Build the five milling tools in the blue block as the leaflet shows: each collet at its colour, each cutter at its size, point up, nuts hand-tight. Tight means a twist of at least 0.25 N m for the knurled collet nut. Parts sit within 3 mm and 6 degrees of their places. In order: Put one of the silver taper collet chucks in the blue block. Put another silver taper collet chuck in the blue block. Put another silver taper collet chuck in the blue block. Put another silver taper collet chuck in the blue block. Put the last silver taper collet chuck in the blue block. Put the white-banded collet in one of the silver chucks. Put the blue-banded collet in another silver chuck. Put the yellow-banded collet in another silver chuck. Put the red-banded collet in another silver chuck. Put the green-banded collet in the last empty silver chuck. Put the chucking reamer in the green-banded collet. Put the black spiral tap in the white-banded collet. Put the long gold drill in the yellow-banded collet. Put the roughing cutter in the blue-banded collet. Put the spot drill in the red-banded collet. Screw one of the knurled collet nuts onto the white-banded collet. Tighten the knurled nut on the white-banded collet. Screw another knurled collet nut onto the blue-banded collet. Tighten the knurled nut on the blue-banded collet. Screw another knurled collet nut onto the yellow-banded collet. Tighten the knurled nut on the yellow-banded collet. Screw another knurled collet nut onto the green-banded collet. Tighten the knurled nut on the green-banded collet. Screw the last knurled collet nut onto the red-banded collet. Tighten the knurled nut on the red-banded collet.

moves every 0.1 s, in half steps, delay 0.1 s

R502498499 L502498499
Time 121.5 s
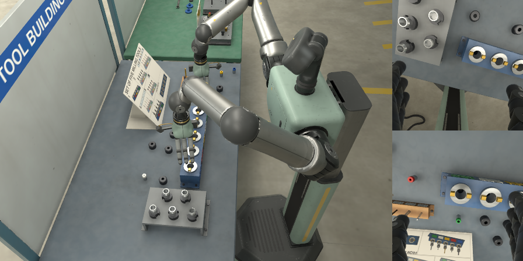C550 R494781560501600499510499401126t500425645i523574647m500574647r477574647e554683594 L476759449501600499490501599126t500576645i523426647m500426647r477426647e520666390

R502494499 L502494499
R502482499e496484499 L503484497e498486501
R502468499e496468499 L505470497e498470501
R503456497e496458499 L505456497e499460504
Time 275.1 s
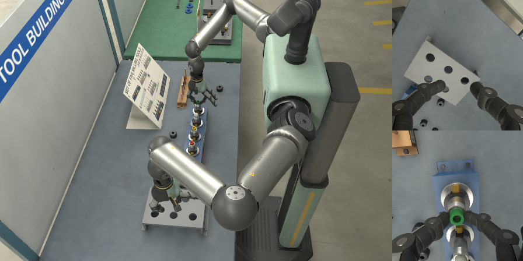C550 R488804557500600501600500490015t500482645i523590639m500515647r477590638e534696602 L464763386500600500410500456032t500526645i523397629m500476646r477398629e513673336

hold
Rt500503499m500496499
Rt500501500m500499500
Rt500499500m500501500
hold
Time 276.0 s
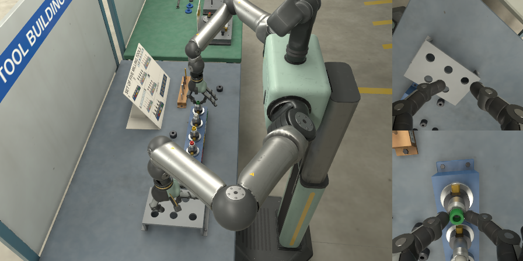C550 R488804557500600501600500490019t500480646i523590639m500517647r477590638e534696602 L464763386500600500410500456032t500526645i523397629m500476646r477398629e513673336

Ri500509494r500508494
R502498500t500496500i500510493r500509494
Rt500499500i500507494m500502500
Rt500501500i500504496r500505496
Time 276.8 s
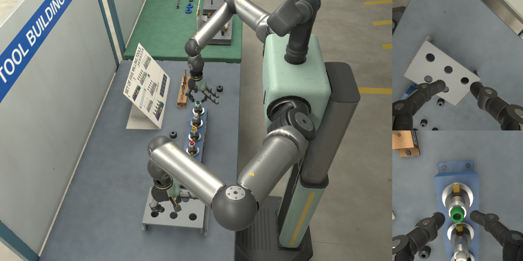C550 R488801558500600501600500490032t500474645i523598633m500524646r477599632e535695602 L464763386500600500410500456032t500526645i523397629m500476646r477398629e513673336

R464498582
R457514594i500503498
R456522596i500505496
R457524594500502502500i500504496
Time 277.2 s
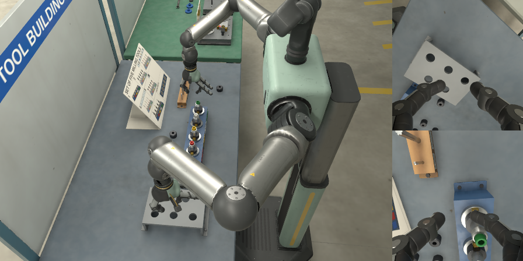C550 R479801575501600500600499490032t500474645i523599633m500524646r477599632e538693604 L464763386500600500410500456032t500526645i523397629m500476646r477398629e513673336

R457524593i500503497
R457522593i500502498
R460520587i500503498
R469514569e465508481
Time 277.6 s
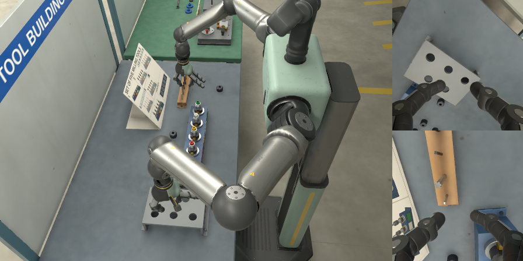C550 R469807596500600499599500489032t500474645i523600632m500524646r477599632e534696602 L464763386500600500410500456032t500526645i523397629m500476646r477398629e513673336

R480510549i500503497e469504484
R490504524
Ri500501499
hold
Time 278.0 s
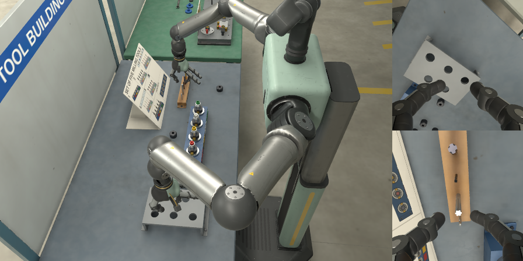C550 R465809605500600500599500489032t500474645i523603629m500524646r477600632e529697599 L464763386500600500410500456032t500526645i523397629m500476646r477398629e513673336

hold
hold
R502502499r500503497
R503516495t500504500m500496500
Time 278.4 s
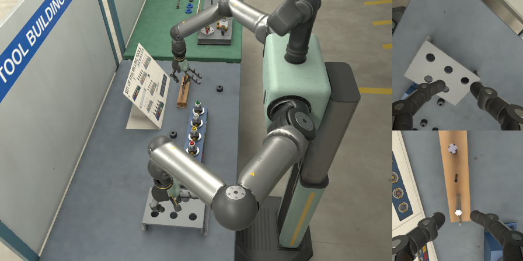C550 R465809605500600500599500489032t500474645i523603629m500524646r477600632e529697599 L464763386500600500410500456032t500526645i523397629m500476646r477398629e513673336

R504532493500498500500t500505500m500495500
R505546495t500505500
R504552499500500500500t500505500m500495500
R504544501t500503499i500499501m500495499r500503497
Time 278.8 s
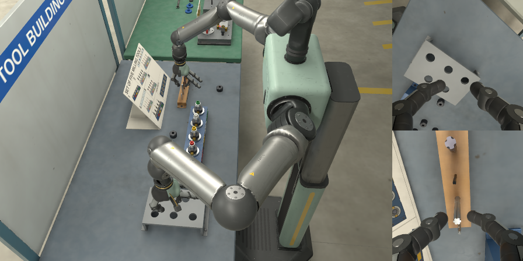C550 R465819604500600500600500490023t500479645i523603629m500519646r477599632e526702597 L464763386500600500410500456032t500526645i523397629m500476646r477398629e513673336

R502528499t500501500i500500501m500499500r500504497
R502514499t500501500m500498500
Rt500504499i500497502m500494498r500502498
Rt500501500i500499500m500499500r500502498
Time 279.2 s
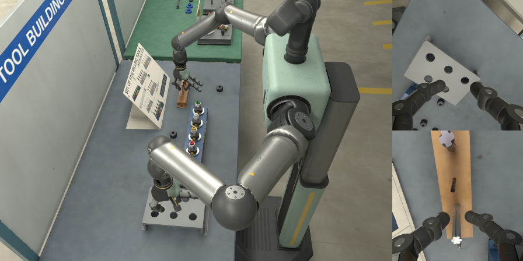C550 R465823604500600500599500490018t500481645i523602630m500517646r477601630e525704596 L464763386500600500410500456032t500526645i523397629m500476646r477398629e513673336

Ri500502498m500501500
Ri500504496m500503501
Ri500504496
Rt500502501m500498501
R502498499t500504500m500496500
R503498497
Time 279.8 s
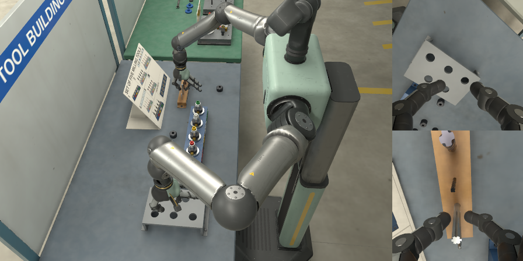C550 R465823604500600500599500490017t500482645i523598633m500516646r477603629e525704596 L464763386500600500410500456032t500526645i523397629m500476646r477398629e513673336

Rt500505500m500495500
Rt500505500m500496500
Rm500496500
Rt500501500m500497499
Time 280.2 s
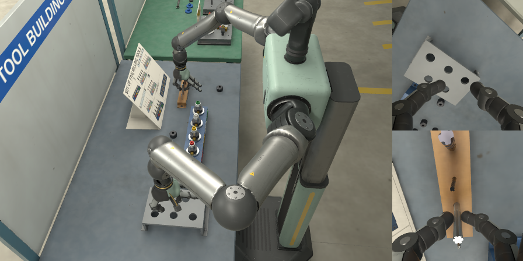C550 R465823603500600500599500490008t500486645i523598633m500512647r477603629e525704596 L464763386500600500410500456032t500526645i523397629m500476646r477398629e513673336

Rt500504498i500502498m500492496r500496504
Ri500499501m500491496r500494505
Rt500506497i500497502m500491496r500494505
Ri500497503m500492497r500494505
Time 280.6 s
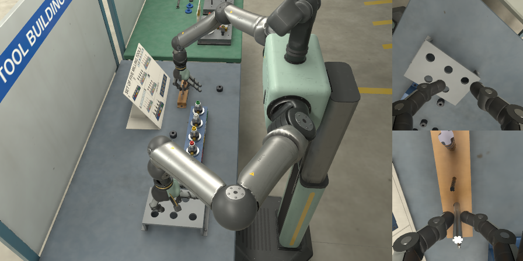C550 R465823603500600500599500490006t500487645i523597634m500511646r477600632e525704596 L464763386500600500410500456032t500526645i523397629m500476646r477398629e513673336

Rt500506498i500497503r500494505
Ri500494504r500493505
Ri500496503m500491497r500496503
Ri500498501
